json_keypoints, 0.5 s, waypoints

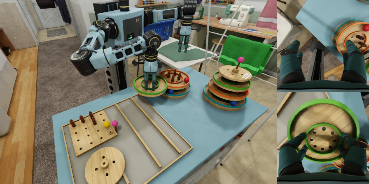R 421 -250 149, 0 0 -100, -52 85 0, 83, tips 19 -48 131, 19 51 131, -19 50 131, -19 -49 132. L 426 136 223, 0 0 -100, 41 -91 0, 112, tips 19 66 131, 19 -66 131, -19 -66 131, -19 66 131. Base. Camera 728 -740 555, -48 61 -63, 80 60 -3
{"right": {"points": [421.3, -250.0, 269.5, 447.9, -294.0, 149.6, 394.6, -206.4, 149.4], "thumb": [19.3, -48.3, 130.7], "index": [18.6, 50.5, 131.4], "middle": [-18.6, 50.0, 131.4], "ring": [-18.6, -49.0, 131.6]}, "left": {"points": [425.7, 135.4, 343.3, 452.4, 75.6, 223.1, 398.8, 195.9, 223.5], "thumb": [18.6, 66.1, 131.0], "index": [18.6, -66.1, 131.0], "middle": [-18.6, -66.1, 131.0], "ring": [-18.6, 66.1, 131.0]}, "base": [0.0, 0.0, 0.000]}

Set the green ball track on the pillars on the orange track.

{"right": {"points": [458.7, -77.5, 311.4, 473.9, -118.5, 191.3, 444.5, -35.6, 191.5], "thumb": [18.3, -8.0, 123.9], "index": [18.6, -8.8, 114.9], "middle": [-18.6, -9.6, 114.0], "ring": [-18.6, 8.2, 115.3]}, "left": {"points": [425.5, 136.5, 343.3, 452.3, 76.6, 223.2, 398.7, 196.9, 223.4]}}
